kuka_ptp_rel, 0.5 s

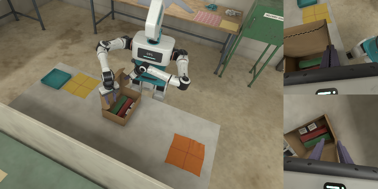R joints 113 16 -115 55 -59 91 -16, 577 -154 260, -6 1 -100, 76 -65 -5, 46. L joints 90 16 -83 114 -83 59 -7, 293 -144 236, -15 -60 -79, -97 24 0, 2. Torso joints 401. Base. Camera 1344 238 1327, -64 -14 -75, -30 95 7

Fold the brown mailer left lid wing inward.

R: PTP_REL {A1 -0.75, A2 -2.65, A3 -1.30, A4 -5.18, A5 2.54, A6 2.33, A7 16.74}
R: GRIP(45.4)
L: PTP_REL {A1 -0.06, A2 0.04, A3 0.06, A4 0.07, A5 0.04, A6 0.04, A7 -0.65}
L: GRIP(0.0)
